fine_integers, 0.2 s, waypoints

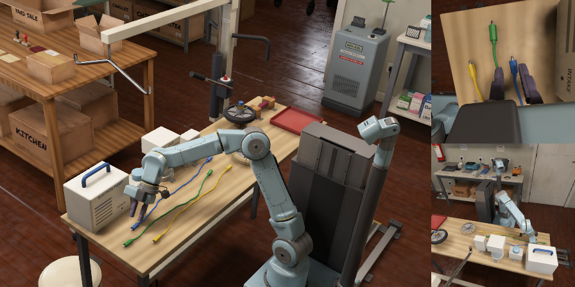R 412 -401 59, 52 8 -85, 14 -99 -1, 25. Base. Camera 1273 532 1174, -67 -50 -54, -62 78 6
41183,-40131,5858,-29702,-2121,-8470,2456,0,0,0

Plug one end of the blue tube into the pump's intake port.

41171,-40149,5476,-29707,-2123,-8474,2456,-19,-1,-1
